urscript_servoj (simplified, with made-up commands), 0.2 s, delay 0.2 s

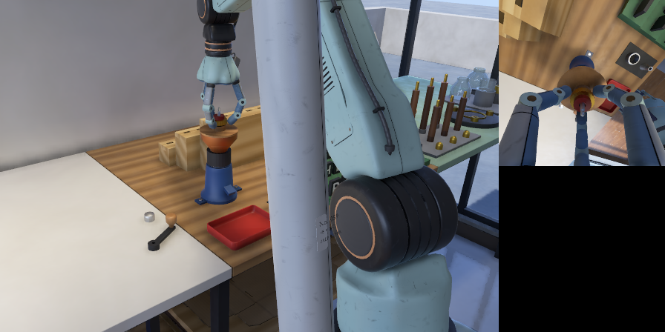R joints 14 22 79 3 68 167, 516 -131 205, 0 0 -100, -100 4 0, 40, tips 0 -27 147, 24 14 147, -25 14 147. Torso joints 190. Base. Camera -306 468 552, 69 -59 -42, -64 -77 3
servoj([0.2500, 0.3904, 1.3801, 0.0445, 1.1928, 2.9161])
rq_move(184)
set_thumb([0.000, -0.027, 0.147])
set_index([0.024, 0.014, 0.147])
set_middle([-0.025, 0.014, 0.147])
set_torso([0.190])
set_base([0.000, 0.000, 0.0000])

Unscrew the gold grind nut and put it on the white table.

servoj([0.2469, 0.3923, 1.3762, 0.0369, 1.1977, 2.5913])
rq_move(221)
set_thumb([0.000, -0.021, 0.147])
set_index([0.020, 0.011, 0.147])
set_middle([-0.018, 0.011, 0.147])
